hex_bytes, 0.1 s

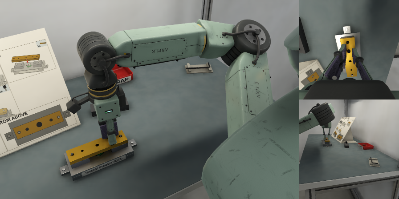R -114 518 481, 0 100 1, 35 0 -94, 16. Base. Camera 587, -2 64 77, 100 2 0

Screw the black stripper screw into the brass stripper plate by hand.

7FE7F77E87E8809652DDD800800800
